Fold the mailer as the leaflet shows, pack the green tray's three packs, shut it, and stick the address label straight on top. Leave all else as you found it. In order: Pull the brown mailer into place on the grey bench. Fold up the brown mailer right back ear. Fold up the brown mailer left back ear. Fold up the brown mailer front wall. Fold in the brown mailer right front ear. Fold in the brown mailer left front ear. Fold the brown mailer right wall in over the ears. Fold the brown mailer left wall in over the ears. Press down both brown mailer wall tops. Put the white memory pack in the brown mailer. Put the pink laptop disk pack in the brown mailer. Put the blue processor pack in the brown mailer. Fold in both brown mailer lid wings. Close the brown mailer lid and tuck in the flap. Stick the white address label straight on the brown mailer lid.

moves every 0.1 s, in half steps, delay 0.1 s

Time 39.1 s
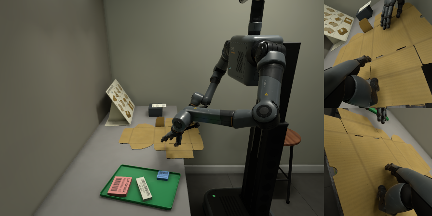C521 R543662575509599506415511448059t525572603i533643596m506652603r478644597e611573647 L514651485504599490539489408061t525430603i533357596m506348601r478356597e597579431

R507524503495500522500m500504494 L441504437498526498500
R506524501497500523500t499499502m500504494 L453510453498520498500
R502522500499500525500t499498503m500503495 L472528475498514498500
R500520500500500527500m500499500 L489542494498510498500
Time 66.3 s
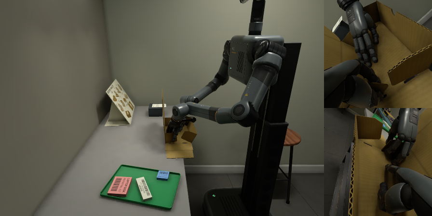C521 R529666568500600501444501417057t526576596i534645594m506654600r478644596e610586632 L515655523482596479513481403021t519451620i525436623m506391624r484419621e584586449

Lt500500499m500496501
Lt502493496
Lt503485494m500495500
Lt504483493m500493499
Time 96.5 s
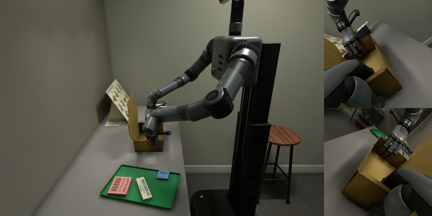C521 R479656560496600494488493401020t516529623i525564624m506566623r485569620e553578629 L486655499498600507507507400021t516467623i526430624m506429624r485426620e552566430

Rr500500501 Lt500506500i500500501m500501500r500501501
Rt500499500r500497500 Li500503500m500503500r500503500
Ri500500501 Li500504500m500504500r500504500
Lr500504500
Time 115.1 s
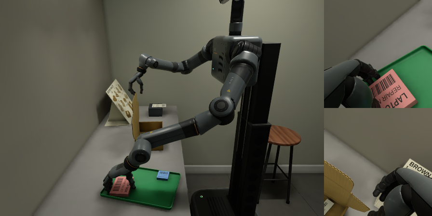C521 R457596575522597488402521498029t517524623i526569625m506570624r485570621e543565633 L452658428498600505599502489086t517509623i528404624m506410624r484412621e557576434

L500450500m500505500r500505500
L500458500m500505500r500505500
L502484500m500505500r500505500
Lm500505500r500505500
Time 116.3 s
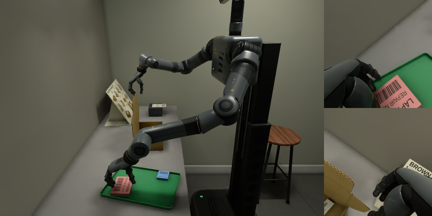C521 R457596575522597488402521498029t517524623i526569625m506570624r485570621e543565633 L452651428499600505599502489077t517509623i528404624m506427624r485430621e560574431

Lm500504500r500505500
Lm500504500r500505500
Lm500504500r500505500
Lm500504500r500505500
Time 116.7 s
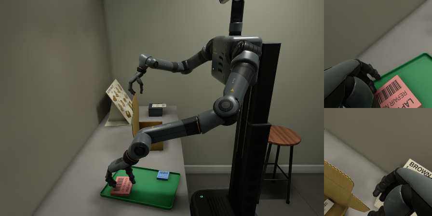C521 R457596575522597488402521498029t517524623i526569625m506570624r485570621e543565633 L452651428499600505599502489075t517509623i528404624m506431624r486436621e560574431

Lm500504500r500505500
Lm500504500r500505500
Lm500504500r500506500
Lm500504500r501506500
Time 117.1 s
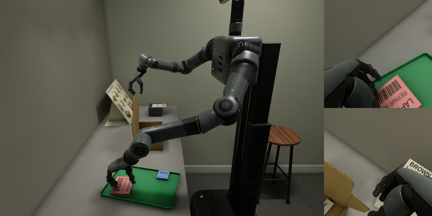C521 R457596575522597488402522498029t517524623i526569625m506570624r485570621e543565633 L452651428499600505599502489073t517509623i528404624m506436624r486442621e560574431

Lm500504500r501506500
Lm500504500
Lm500504500
Lm500504500
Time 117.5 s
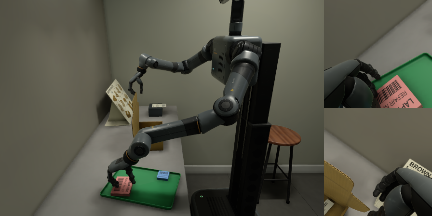C521 R457596575522597488402522498029t517524623i526569625m506570624r485570621e543565633 L452651428499600505599502489070t517509623i528404624m506441624r487448621e560574431

Lm500504500
Lm500504500
Lm500504500
Lt500494502i500503501m500499500r498482500
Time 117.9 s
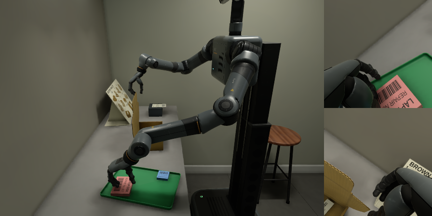C521 R457596575522597488402522498029t517524623i526569625m506570624r485570621e543565633 L452651428499600505599502489068t517509623i528404624m506446624r487449621e560574431

Lt500497500i500502500m500501500r499487500
Lt500494500i499505500m500502500r500503499
Lr501506500
Lt500496500i500505500r501506500
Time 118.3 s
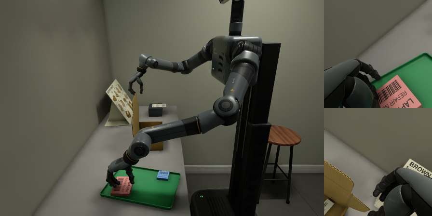C521 R457596575522597488402522498029t517524623i526569625m506570624r485570621e543565633 L452651428499600505599502489059t517504624i528408625m506448624r486441621e560574431

Lt500495500i499505500r500505500
Lt500495500i499505500
Lt500495500i500505500
Lt500495500i500505500
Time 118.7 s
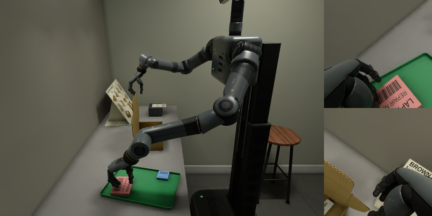C521 R457596575522597488402522498029t517524623i526569625m506570624r485570621e543565633 L452651428499600505599502489050t517498624i527414625m506449624r487448621e560574431

Lt500494500i500505500
Lt500493500i500505500
Lt500492500i500505500
Lt499491500i500505500
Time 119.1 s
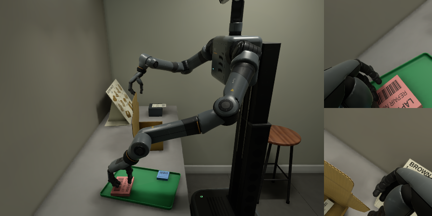C521 R457596575522597488402522498029t517524623i526569625m506570624r485570621e543565633 L452651428499600505599502489040t517491624i527420625m506449624r487448621e560574431

Lt499490500i500505500
Lt500491500i500505500
Lt500491500i500505500
Lt500492500i500505500
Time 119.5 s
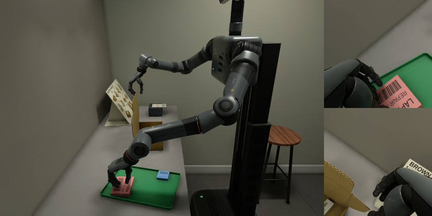C521 R457596575522597488402522498029t517524623i526569625m506570624r485570621e543565633 L452651428499600505599502489026t517480624i526426625m506449624r487448621e560574431

Lt500492500i500505500
Lt500493500i500505500
Lt500493500i500505500
Lt500493500i500505500
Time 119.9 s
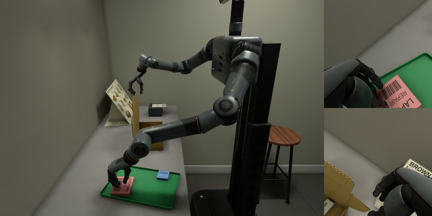C521 R457596575522597488402522498029t517524623i526569625m506570624r485570621e543565633 L452651428499600505599502489014t517471624i525432625m506449624r487448621e560574431

Lt500494500i500505500
Lt500494500i500505500
Lt500494500i500505500
Lt500503500i500502500m500492500r499491500
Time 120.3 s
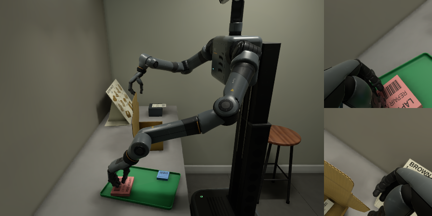C521 R457596575522597488402522498029t517524623i526569625m506570624r485570621e543565633 L452651428499600505599502489004t517464624i525438625m506449624r487448621e560574431

Lt500510500i500495500m500486501r499484501
Lt501513500i501490500m500481501r498481500
Lt500516500i501485500m500482500r498482500
Lt500520500i502482500m500482500r498482499
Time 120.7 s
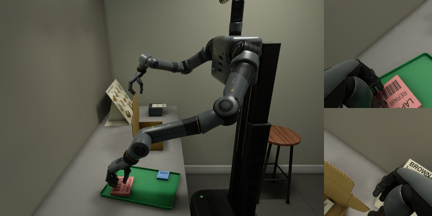C521 R457596575522597488402522498029t517524623i526569625m506570624r485570621e543565633 L452651428499600505599502489023t517472624i525433625m506433625r486432622e560574431

Lt499521500i502481500m500482500r499486500
Lt500520500i502482500m500480500r498483500
Lt500518500i502482500m500482500r499486500
Lt500518498i501486500m500483500r498481500
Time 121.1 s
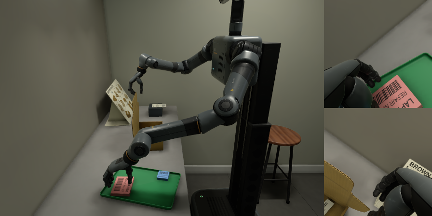C521 R457596575522597488402522498029t517524623i526569625m506570624r485570621e543565633 L452651428499600505599502489070t517496624i528410625m506410625r484412622e560574431

Lt500513497i501490499m500486499r499487500
Lt500508498
Li500496499r500495499
L500500502t500498501i500498500m500502500r500500499
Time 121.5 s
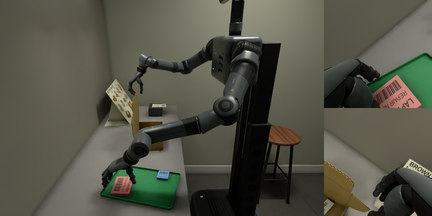C521 R457596575522597488402522498029t517524623i526569625m506570624r485570621e543565633 L452651428499600505599502489096t517512622i528399625m506394624r482396622e560574431

L508512510500496500500t500497501
L516526519500490500500r500502500
L516536515
L508534507
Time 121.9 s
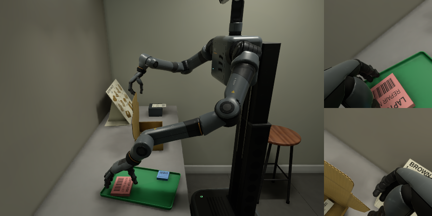C521 R457596575522597488402522498029t517524623i526569625m506570624r485570621e543565633 L454655430499600505600502494096t517510623i529397624m506396625r482397621e562576432

L502524502
hold
hold
Lt500495501i500503500m500503500r500502500
L500502500t500492501i499506500m500505500r500505500
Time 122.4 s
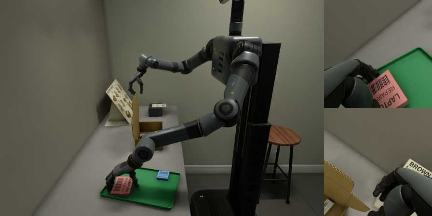C521 R457596575522597488402521498029t517524623i526569625m506570624r485570621e543565633 L454658431498600505600502494096t517510623i529397624m506397624r482397621e562578434

hold
Lt500495500i499505500m500506500r500505500
Lt500496500i499506500m500506500r500505500
Lt500495500i499506500m500506500r500505500
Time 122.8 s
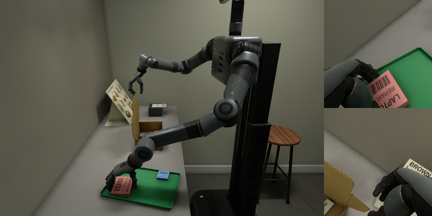C521 R457596575522597488402521498029t517524623i526569625m506570624r485570621e543565633 L454658431498600505600502494084t517503624i528404625m506401624r483402621e562578434

Lt500494500i499506500m500506500r500505500
Lt500499500i500501500m500506500r500505500
Lm500506500r500505500
Lm500506501r500501500
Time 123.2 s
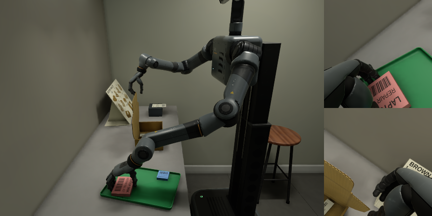C521 R457596575522597488402521498029t517524623i526569625m506570624r485570621e543565633 L454658431498600505600502494078t517502623i528408624m506407624r483408621e562578434

Lm500506501r500499500
L502500500t500496501i500502501m500501501r500501500
L502488500t500490501i500505500m500502500
L502474500t501484501i499508500m500504500
